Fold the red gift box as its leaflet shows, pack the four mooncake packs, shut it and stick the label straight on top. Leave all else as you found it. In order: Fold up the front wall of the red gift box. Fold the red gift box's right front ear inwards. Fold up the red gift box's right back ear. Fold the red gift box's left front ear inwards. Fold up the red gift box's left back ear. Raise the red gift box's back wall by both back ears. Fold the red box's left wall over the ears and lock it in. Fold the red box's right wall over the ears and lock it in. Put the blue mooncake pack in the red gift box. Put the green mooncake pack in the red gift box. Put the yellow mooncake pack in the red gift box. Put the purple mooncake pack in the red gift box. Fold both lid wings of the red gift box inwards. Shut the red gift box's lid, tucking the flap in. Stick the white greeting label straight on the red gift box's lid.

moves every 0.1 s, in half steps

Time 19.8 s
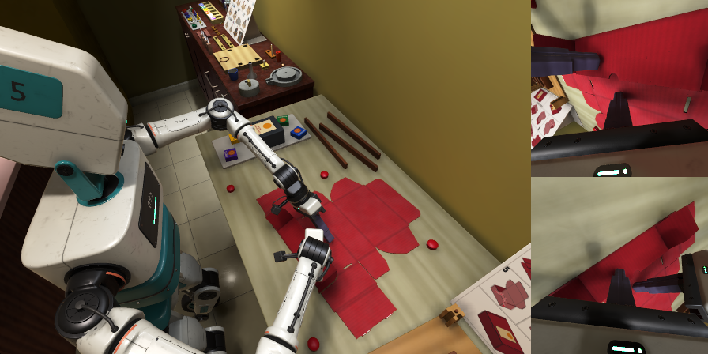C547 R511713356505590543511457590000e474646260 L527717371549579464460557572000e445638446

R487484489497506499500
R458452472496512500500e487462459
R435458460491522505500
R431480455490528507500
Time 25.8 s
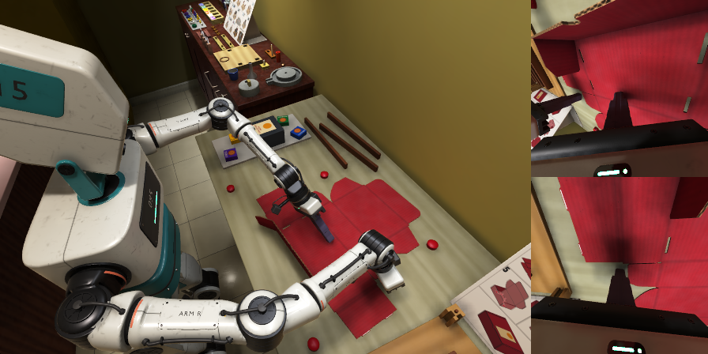C547 R562718336530595509469500595000e481642289 L527717371548580464460557572000e445637446

R492508515
R490508519
R492506518
R495502512
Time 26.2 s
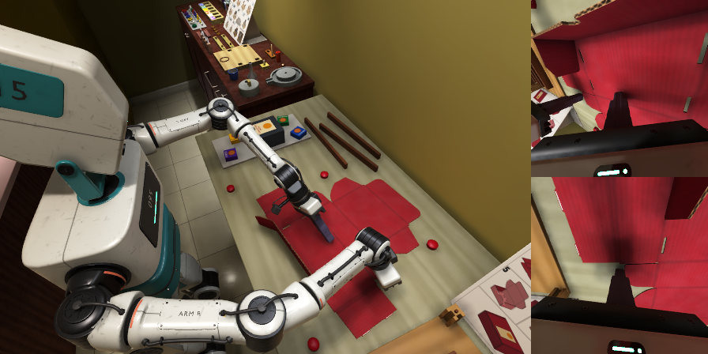C547 R561718338530595509469501595000e481642289 L527717371548580464460557572000e445637446

R497494511
R495484512
R494474514
R492470518506500503500
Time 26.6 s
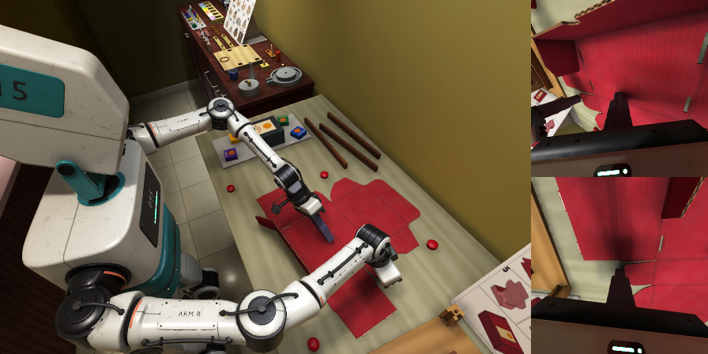C547 R561715338530595508469502595000e481640289 L527717371548580464460557572000e445637446

R490468524509500504500
R485466528510498506500e502478495
R482468534513498507500
R480476540514498509500
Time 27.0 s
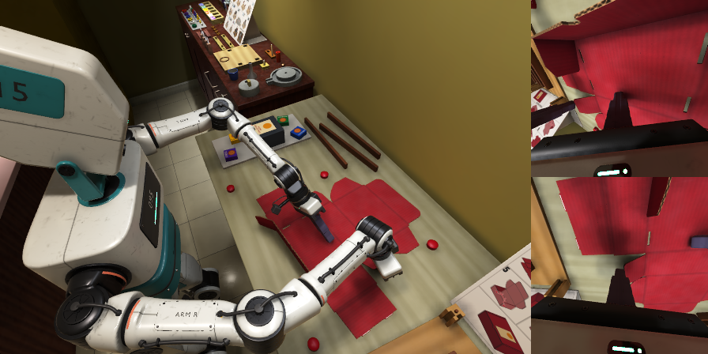C547 R559708341528595512470497595000e481636287 L527717371548580464460557572000e445637446

R475486547514498509500
R473498555515498510500
R477510555517496511500
R481514558521492509500
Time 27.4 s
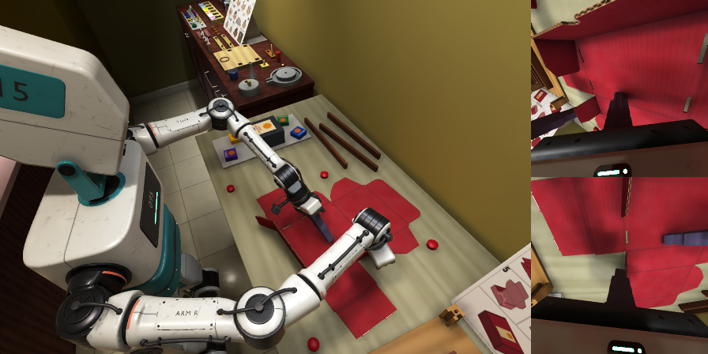C547 R554705352521595524469483594000e481637289 L527717371548580464460557572000e445637446

R477520560522488507500
R472526558519486506500
R474538550514486504500
R479548541510488502500
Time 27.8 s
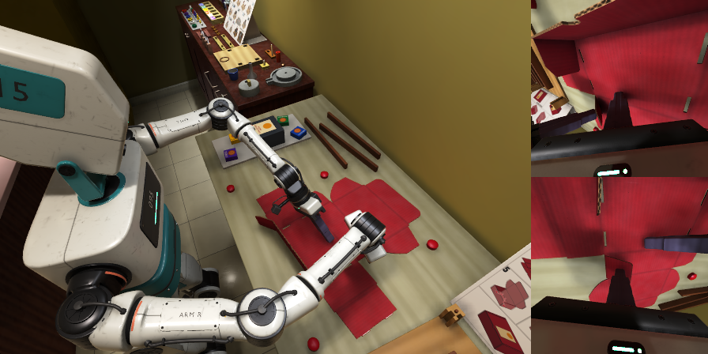C547 R548710364514591538461470587000e481643291 L527717371548580464460557572000e445637446

R486544525505492502500
R495524507503496501500
R507480478501494497500e503482476
R508448451498488496500
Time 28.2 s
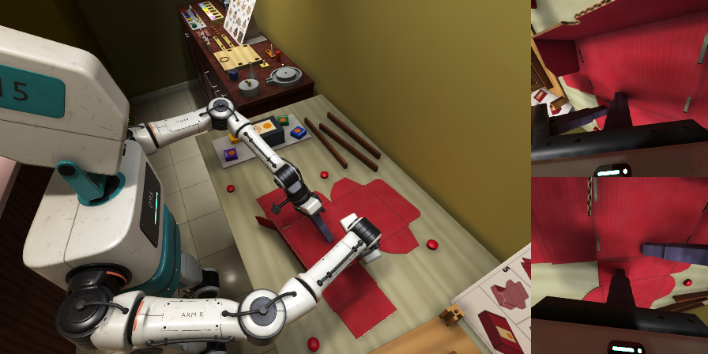C547 R546714366512590541456468584000e480645291 L527717371548580464460557572000e445637446

R498448433498490501500
R480474432499494507500
R458494447500496509500
R448500466501498506500
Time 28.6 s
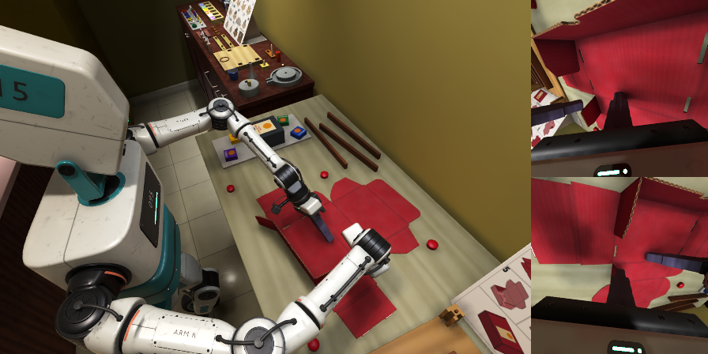C547 R542706352508591541453467582000e479641276 L527717371548580464460557572000e445637446

R464504483
R490504494499500503500
hold
hold
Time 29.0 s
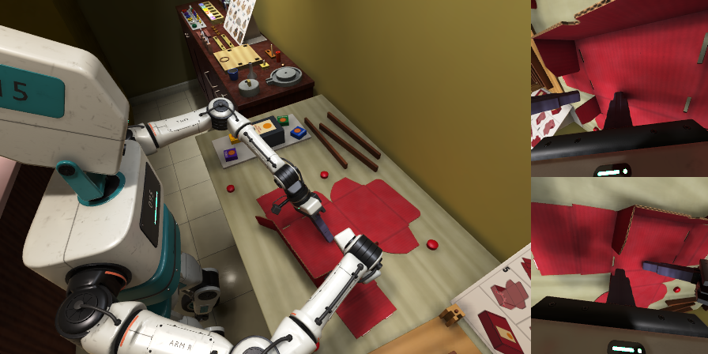C547 R537706350506591541453466582000e478642271 L527717371548580464460557572000e445637446

hold
hold
L492522498
L492504498
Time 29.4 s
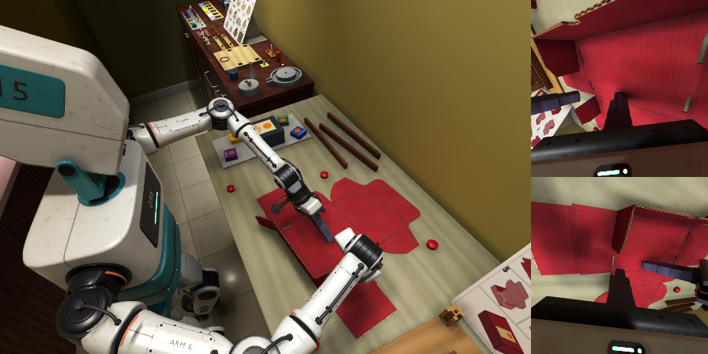C547 R537706350506591541453466582000e478642271 L527717371548580464460557572000e445637446

R499502503 L488480499
R492502520503500501500 L478446505501498506500
R484502538505500502500 L466420516503496510500e485444524
R477504546505500502500 L443430530504496516500e477442533
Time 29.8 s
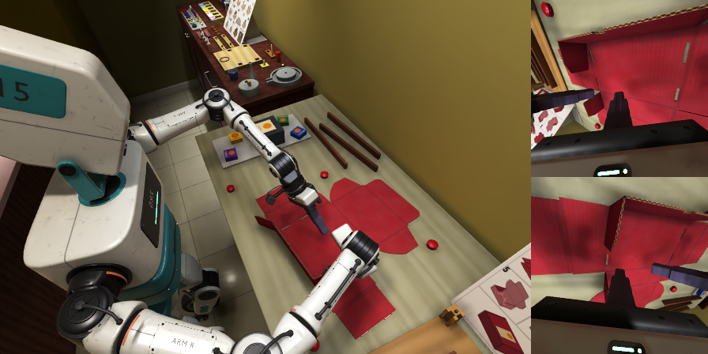C547 R535707355505590543453464581000e479643272 L521705373544583466455553572000e443630449

R477506546505500502500 L422450541505494522500e469450539
R479506545504500503500 L411458545506492524500e462454543
R479506545504500503500 L410460543506492524500
R481512544505500502500 L404466533504490525500
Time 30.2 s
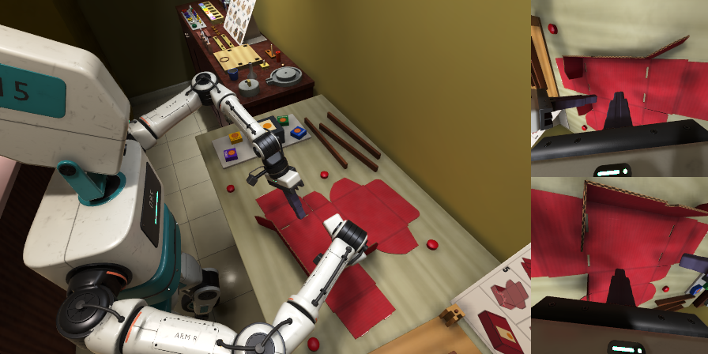C547 R530708366504589546454461579000e479644277 L502696383531591472443542571000e435620458

R482520539e502506517 L399474519500488525500
R487532527503500501500 L396486501495484521500
R492540515 L395498486492482518500e471486522
R497548504 L401518476492484515500e482494514
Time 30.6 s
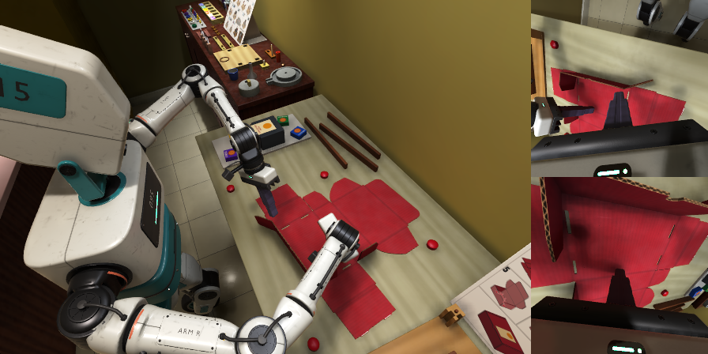C547 R528716371503588548454459579000e479647280 L480693382522593471429535561000e428616464

R500544500 L414538475491486514500e489508513
R500528500 L447568485494490510500
R500526500 L478592498
L495590512
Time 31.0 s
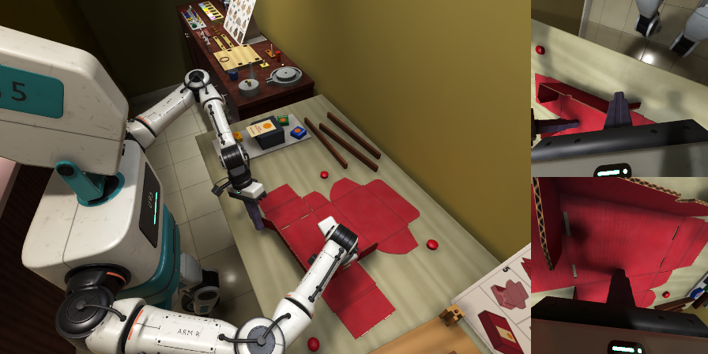C547 R528717371504587548454458578000e479649280 L469709379519593470424533556000e428622466

L500572525
L510540549
L521514566e461500530
L539502565
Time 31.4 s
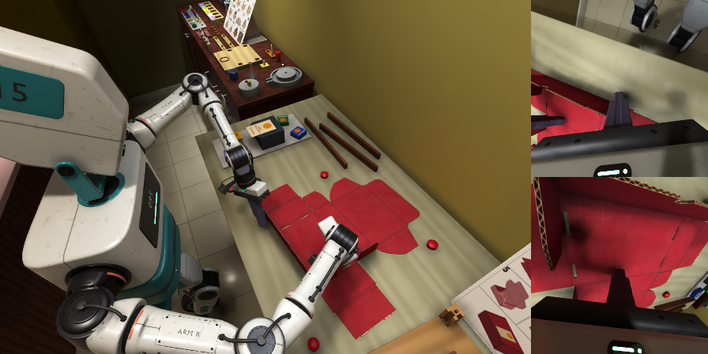C547 R528717371504587548454459579000e479649280 L472716391519593469424534556000e423627470

R500526500 L555500552
L572500530
L582502509
L577502484
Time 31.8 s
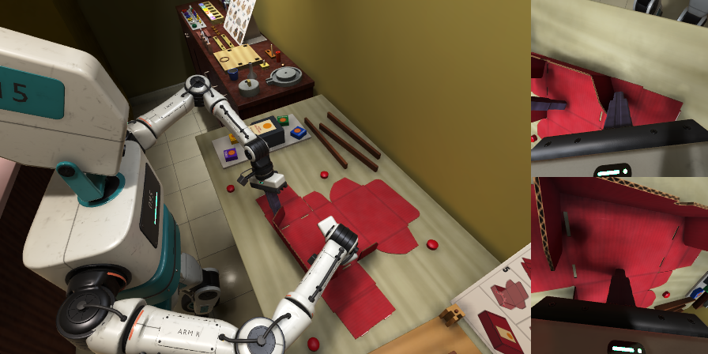C547 R528717371504587548454459579000e479649280 L487716395518593469424533556000e425628469

L565502465e553498454
L549500447
L533500435
L511502426
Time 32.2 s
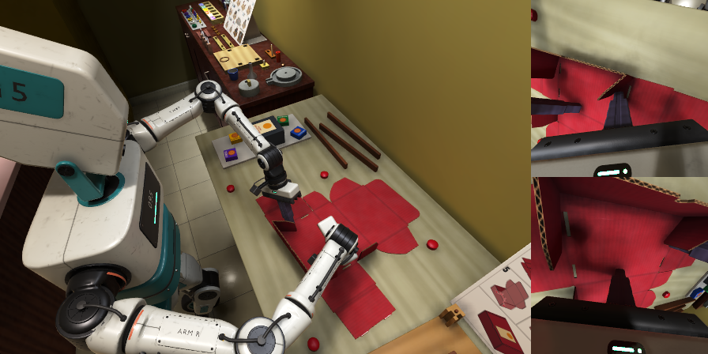C547 R528717371504587548454459579000e479649280 L496716383518594470424533556000e436628458

L492504430
L486502453
L492502486
L512502535498500501500
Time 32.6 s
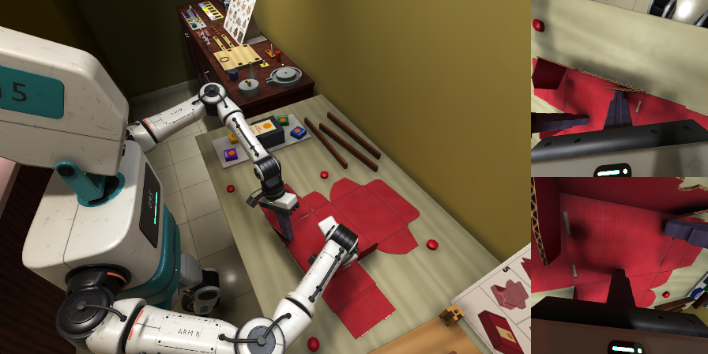C547 R528717371504587548454458578000e479649280 L494716375519593470424534556000e440628453

L528502578e473502535
L538502597503500501500
L541500598508502498500
L534500589519504497500
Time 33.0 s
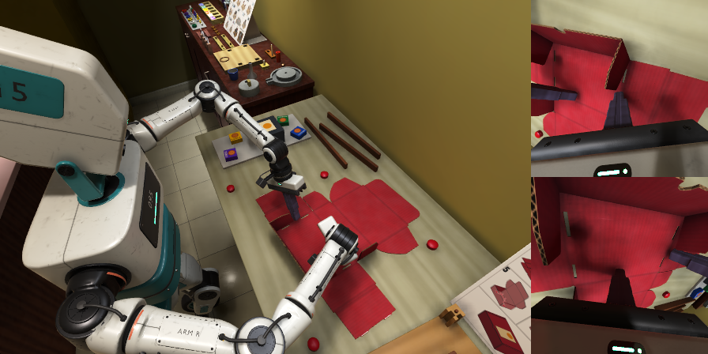C547 R528717371504587548454459578000e479649280 L501716396519594473425532558000e435629460

L526498579529504496500
L522498572536506495500e509468486
L521498570536506495500e511468483
L521500570537506496500
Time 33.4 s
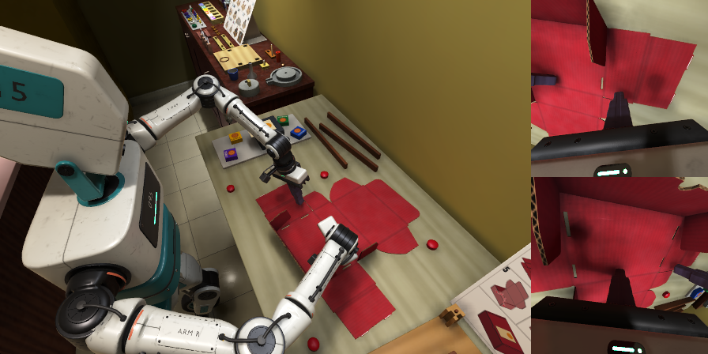C547 R528717371504587548454459579000e479649280 L505714411522597497429518568000e436623458

L523504569536506499500
L526504570536508499500
L524504567534506500500
L515504542521504500500
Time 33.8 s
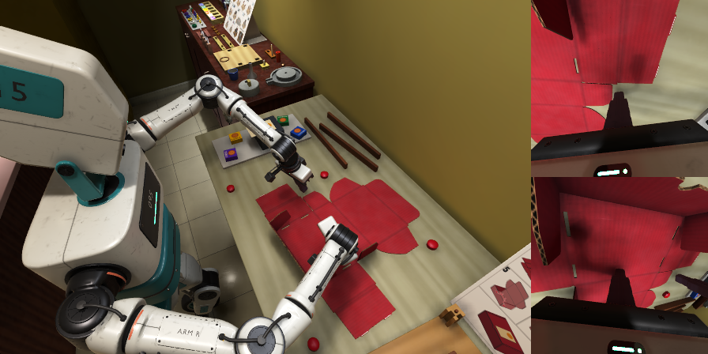C547 R528717371504587548454459579000e479649280 L510715425523596518432502574000e439621454

hold
hold
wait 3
L504506500
hold
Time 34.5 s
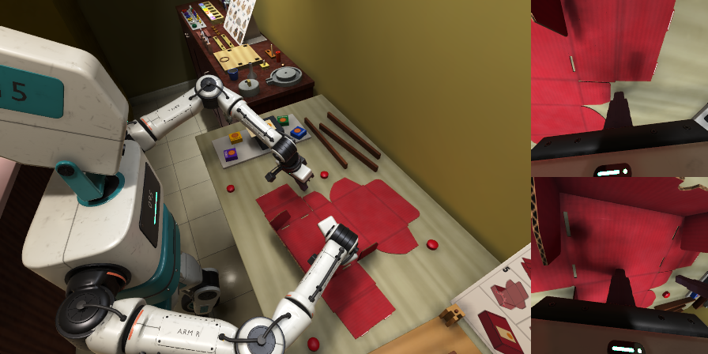C547 R528717371504587548454459579000e479649280 L510715426523595521433500574000e439621453

L503506501
hold
hold
L502514499501500502500
L501524497
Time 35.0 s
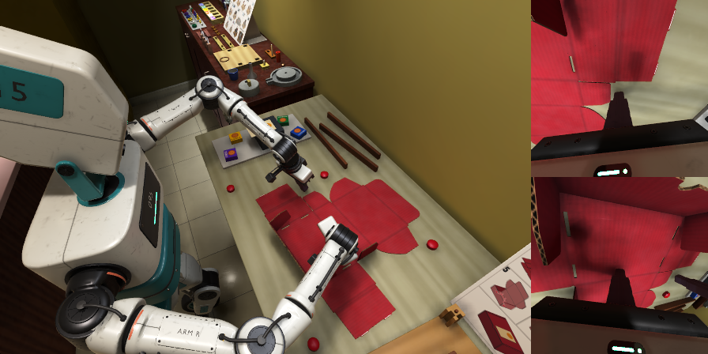C547 R528717371504587548454459579000e479649280 L510716426523595521433500574000e440622453

L505522493e508504489
L508512489
L512508484
L513508482
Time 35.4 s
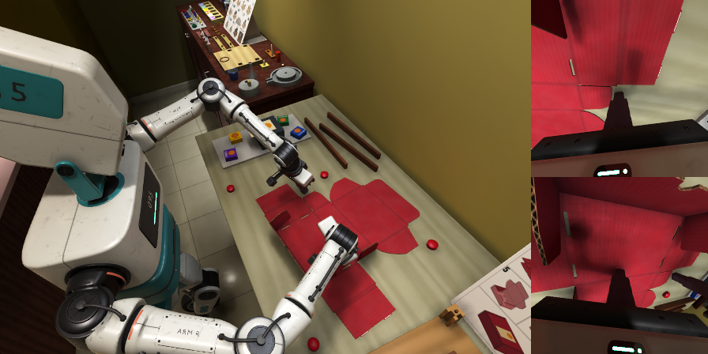C547 R528717371504587548454459579000e479649280 L510718425523595522433499574000e441622451

L514506484
L510502488
L510494490
L510484490
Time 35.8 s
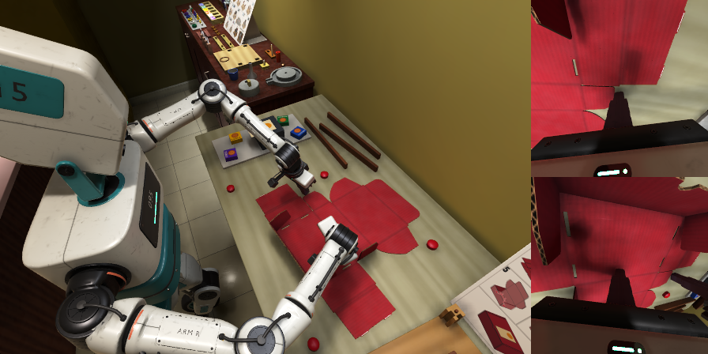C547 R528717371504588548454459579000e479649280 L511718424522595522433498574000e442623450

L511472487496502497500
L511468483494502497500
L516466478491502496500
L517464473488502495500
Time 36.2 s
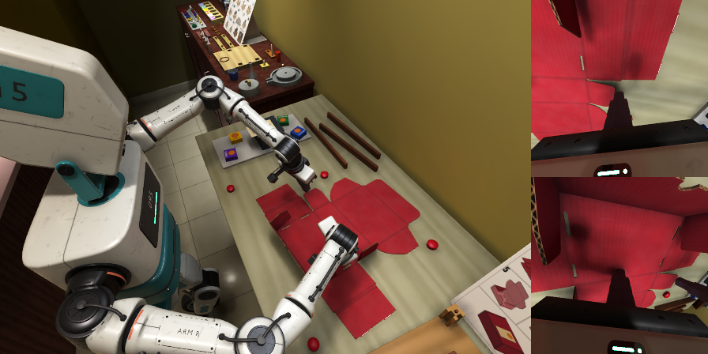C547 R528717370504588548454459579000e479649280 L512711422523595520433501574000e441620451

L521466466487502493500
L523476463487500493500e497488499
L528486455485500492500e503494494
L534496448485502492500
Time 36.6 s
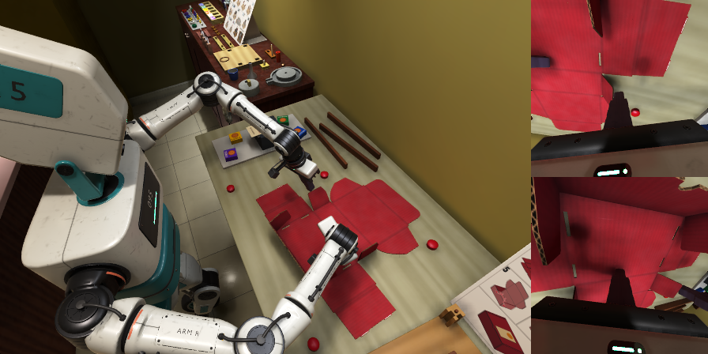C547 R528717370504588548454459579000e479649280 L516704415528595512433510574000e441617450

L538508453484504491500
L542514455482508487500
L541522453483512484500
L537526446484514486500
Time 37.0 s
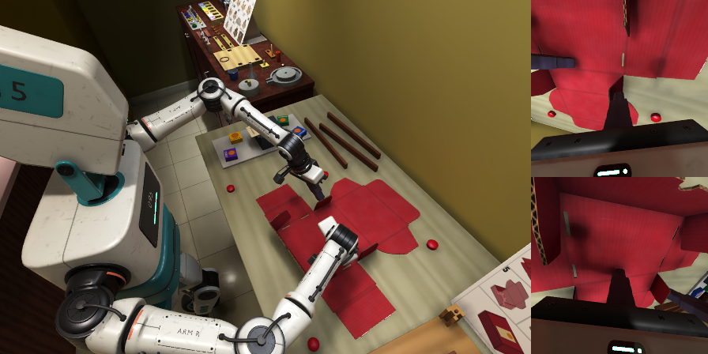C547 R528717370504587548454459579000e479649280 L524707405536593499439525575000e442622449

L533542451490514490500e514530484
L528554458494512492500e517534477
L516548475e513526482
L506526494500504500500e505514493
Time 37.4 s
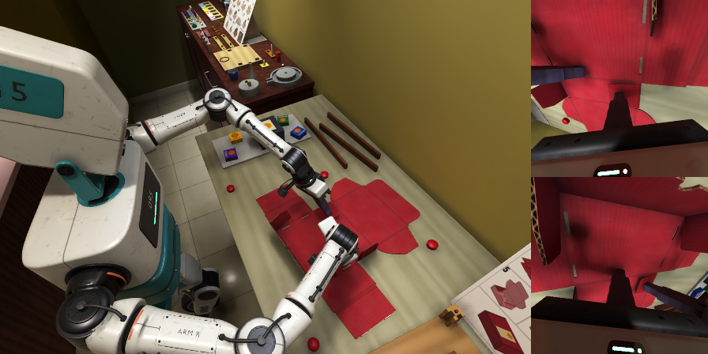C547 R528717370504587548454459579000e479649280 L529716396541591491447532578000e445629445

L502484521505508502500e492490511
L505456547510510502500e484472522
L527454567512502501500
L548480574512494501500
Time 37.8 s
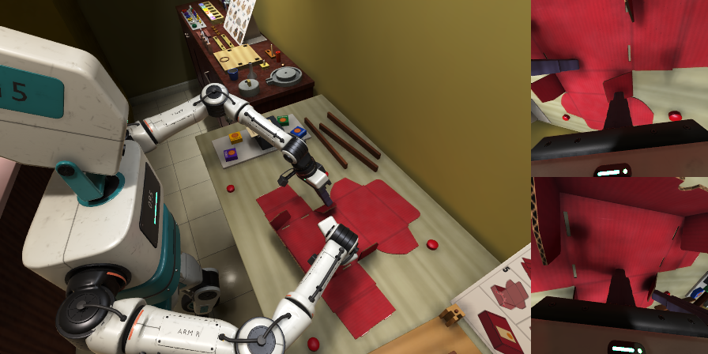C547 R528717370504587548454459579000e479649280 L531708405541591494450527582000e444625448

L555512566512484501500
L545530551510478497500
L527524529507484496500
L511512512
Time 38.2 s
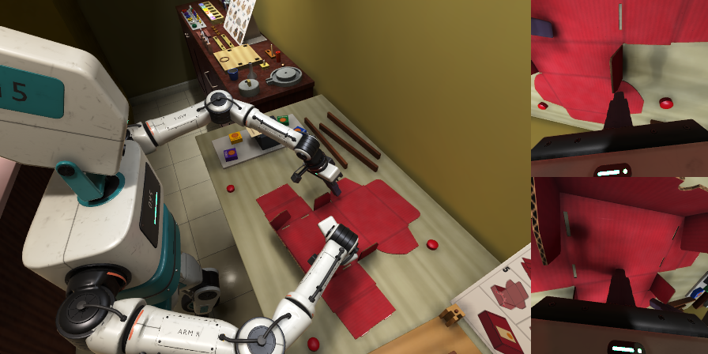C547 R528717370504587548454459579000e479649280 L539711415541591505441523578000e447629443

hold
L503504501
hold
hold
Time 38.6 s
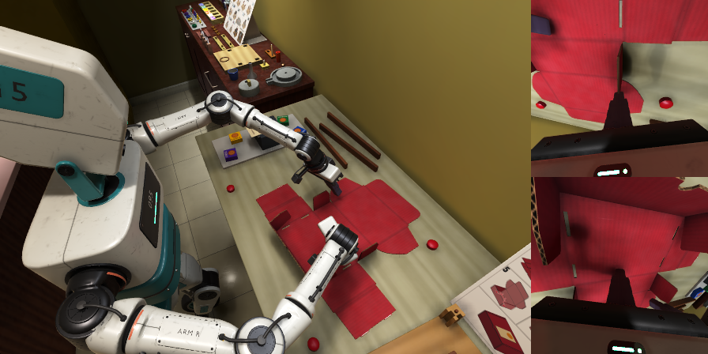C547 R528717370504587548454459579000e479649280 L540712416542591506441522577000e447629443

L500502500
L483500498502498499500
L467496497503494496500e486470521
L469488494
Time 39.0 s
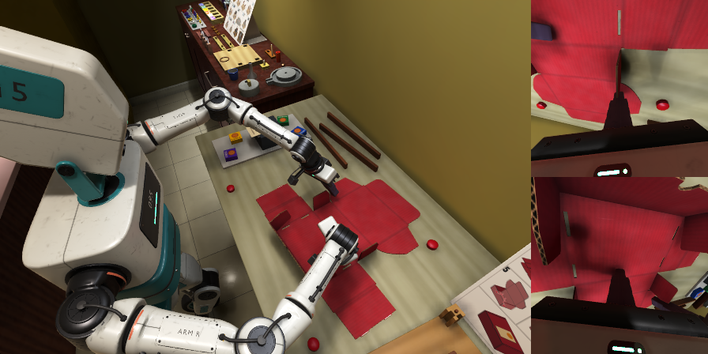C547 R528717370504587548454459579000e479649280 L536711415543590508439522576000e445626445

L479480491499500503500
L480474488497502506500
L475470484
L470470482496500505500
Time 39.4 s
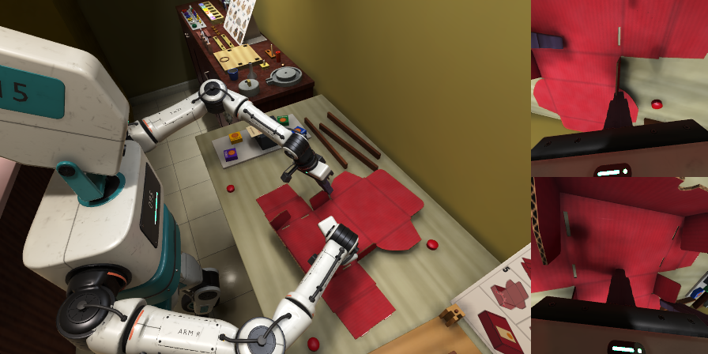C547 R528717370504588548454459579000e479649280 L531705413542590507439522576000e443621448

L468470478496502505500
L463474477497502506500
L458478472495502507500
L455486472e488480511
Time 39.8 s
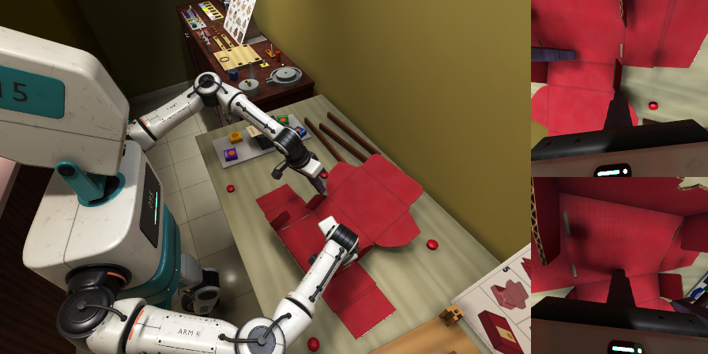C547 R528717370504588548454459579000e479649280 L523698408539592504439523576000e440617451

L453494471497502506500e489480508
L453504471e490486507
L457512475e494492506
L465516480499500503500
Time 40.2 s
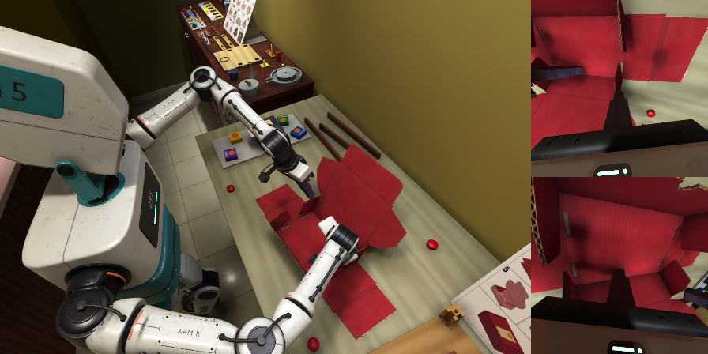C547 R528717370504587548454459579000e479649280 L513697402538592503439523576000e438613452

L471520484
L484518491
hold
hold
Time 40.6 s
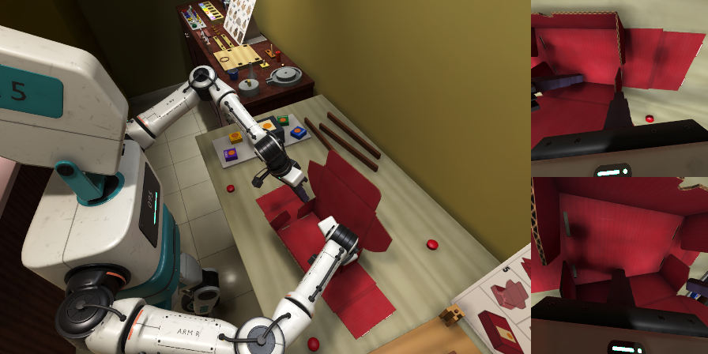C547 R528717370504587548454459579000e479649280 L509699400538592503439523576000e438613453

R496482493495498498500 L497512499
R493440483489498497500 L496514497
R488410465485496492500
R484408449476492488534
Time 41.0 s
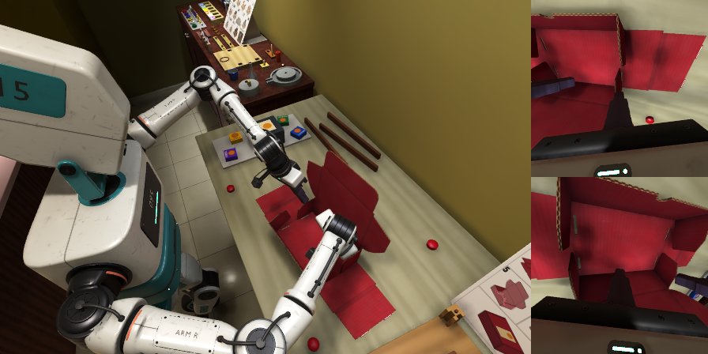C547 R526706367506591542451466580000e480641277 L509699400538593502439523576000e437613453

R496426437471490488500e502432483
R512444428468490490500e500436496 L499510503
R532474420466492491500
R545506422467492493500
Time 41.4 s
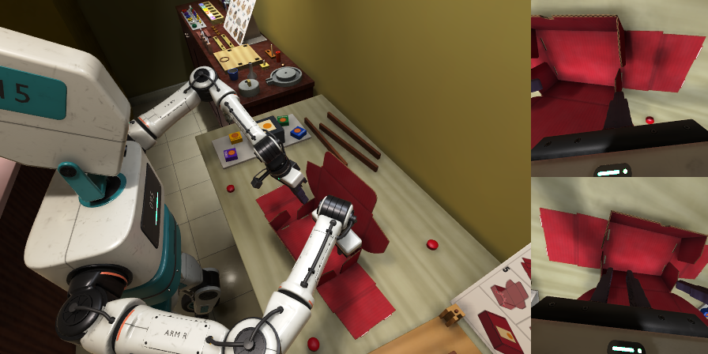C547 R528694351512597521444490582034e479629274 L508699399538593502439523576000e437614453

R537552451478494496500
R523588483490498498500
R512606501
R508600507499502498500e501544520
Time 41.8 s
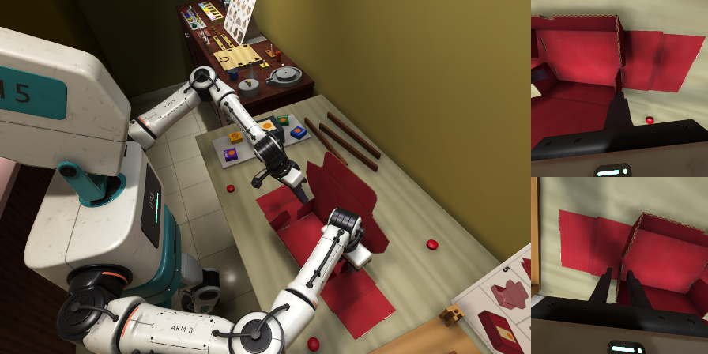C547 R534707345513599511442499581034e480636278 L508699399538593502439523576000e437614453

R504562507e500526513
R502522504e500508504
hold
R500500500500500500466
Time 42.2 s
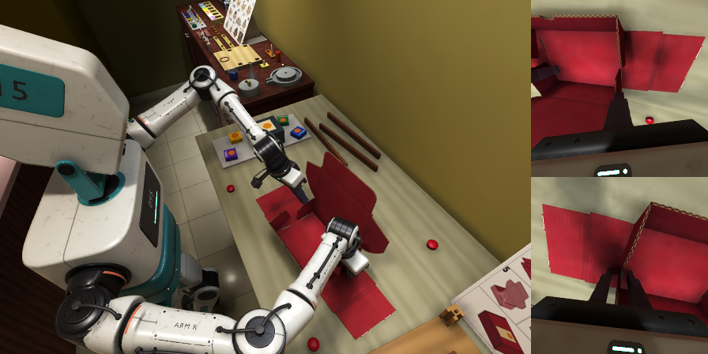C547 R535718346514598510442500582034e480639280 L508699399538593502439523576000e437613453

hold
hold
hold
hold
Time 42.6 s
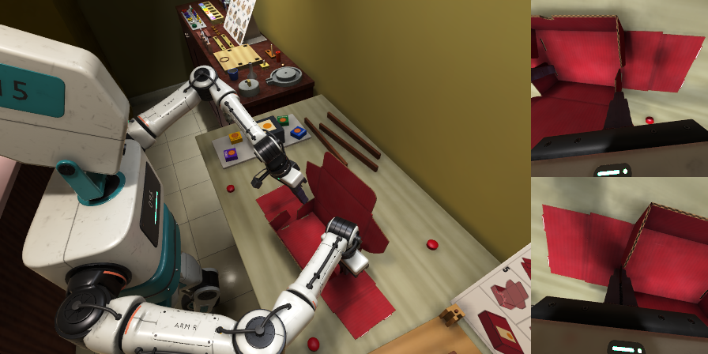C547 R535718346514598510442500582002e480639280 L508699399538593502439523576000e437613453

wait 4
R501502502500500500500
R501500502
R499500503
hold
hold
R499516503 L503486501
